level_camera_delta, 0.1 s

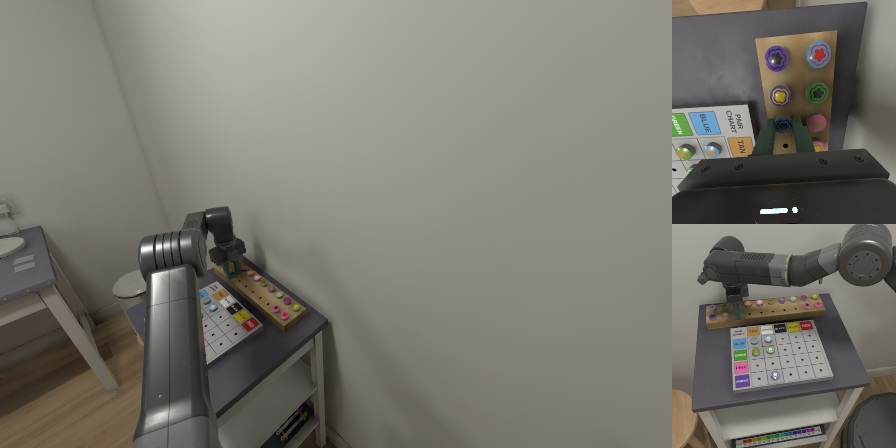R -375 642 782, 0 100 0, 66 0 75, 25. Camera 685, 0 49 87, 100 0 0

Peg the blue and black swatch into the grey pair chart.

R500487499500500500475
